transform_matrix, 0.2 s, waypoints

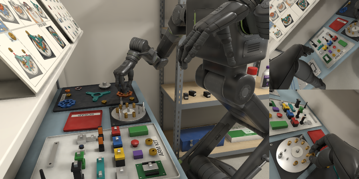R 370 -170 833, 6 12 -99, 93 35 10, 5, tips 15 36 124, 23 54 125, 6 57 125, -10 43 56, -22 42 51. L 302 262 1053, -1 0 -100, -91 41 1, 96, tips 15 12 123, 21 -106 124, 4 -106 125, -13 -107 122, -28 -104 102. Base. Camera 648 648 1185, -34 -86 -38, -92 38 -4
right matrix: -0.355 0.933 0.063 0.370 0.931 0.346 0.116 -0.170 0.086 0.100 -0.991 0.833; gripper: 0.005; thumb: 0.015 0.036 0.124; index: 0.023 0.054 0.125; middle: 0.006 0.057 0.125; ring: -0.010 0.043 0.056; little: -0.022 0.042 0.051
left matrix: -0.408 -0.913 -0.007 0.302 -0.913 0.408 0.002 0.262 0.001 0.007 -1.000 1.053; gripper: 0.096; thumb: 0.015 0.012 0.123; index: 0.021 -0.106 0.124; middle: 0.004 -0.106 0.125; ring: -0.013 -0.107 0.122; little: -0.028 -0.104 0.102
base: 0.000 0.000 0.000

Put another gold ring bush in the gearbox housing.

right matrix: -0.496 0.868 0.037 0.340 0.862 0.487 0.139 -0.133 0.103 0.101 -0.990 0.829; gripper: 0.000; thumb: 0.016 0.046 0.121; index: 0.022 0.049 0.123; middle: 0.006 0.052 0.123; ring: -0.010 0.043 0.055; little: -0.021 0.042 0.051
left matrix: -0.408 -0.913 -0.007 0.301 -0.913 0.408 0.003 0.262 0.001 0.008 -1.000 1.053
